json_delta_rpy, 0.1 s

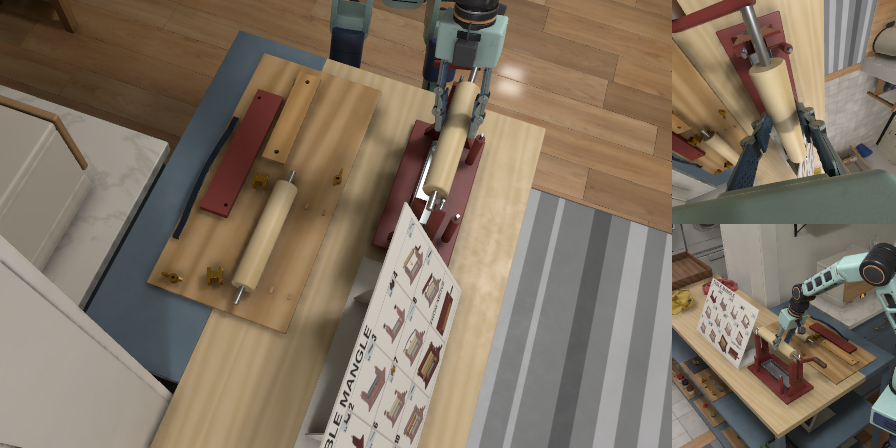R 549 69 219, 37 7 -93, 25 95 17, 43. Base. Camera 1169 -136 1108, -42 2 -91, -8 100 5

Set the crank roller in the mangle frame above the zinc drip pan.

{"arm": {"position": {"x": -0.2, "y": -0.3, "z": -4.1}, "rotation": {"roll": 0.0, "pitch": -0.2, "yaw": 0.0}, "grip": 0.23}}
